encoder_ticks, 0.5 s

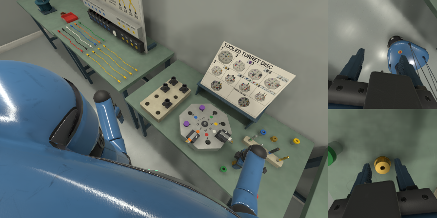R joints 7 7 74 0 -81 -91, 463 -262 827, 0 0 -100, 99 -11 0, 51. L joints 49 1 104 0 -105 -35, 314 488 956, 0 0 -100, 25 -97 0, 74. Torso joints 831. Base. Head 28 58. Camera 91 33 1742, 46 25 -85, 48 -88 0
2127,2124,2889,2049,1129,1015,51,2609,2055,3236,2048,856,1653,74,831,0,0,2048,2372,2711

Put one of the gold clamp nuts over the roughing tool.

2128,2129,2864,2049,1150,1014,20,2608,2056,3236,2048,856,1653,74,831,0,0,2048,2372,2711
